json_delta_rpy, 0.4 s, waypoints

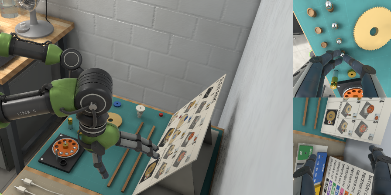R 639 -48 234, 59 19 -78, 75 23 62, 126, tips 0 -75 146, 12 74 147, -12 74 147. L 396 279 22, 0 0 -100, 90 -43 0, 3, tips 0 11 146, 12 -12 148, -12 -6 146. Camera 736 -550 854, -11 77 -62, 97 23 11

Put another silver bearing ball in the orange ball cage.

{"right": {"position": {"x": 0.0, "y": 0.4, "z": 0.0}, "index": {"index_x": 0.0, "index_y": -0.1, "index_z": 0.0}, "middle": {"middle_x": 0.0, "middle_y": -0.1, "middle_z": 0.0}}, "left": {"position": {"x": 1.1, "y": -22.3, "z": 28.7}, "rotation": {"roll": -1.2, "pitch": -0.9, "yaw": -9.5}, "grip": 0.00, "thumb": {"thumb_x": 0.0, "thumb_y": -3.9, "thumb_z": -1.3}, "index": {"index_x": 0.0, "index_y": 5.3, "index_z": -1.7}, "middle": {"middle_x": 0.0, "middle_y": -0.1, "middle_z": -0.1}}}
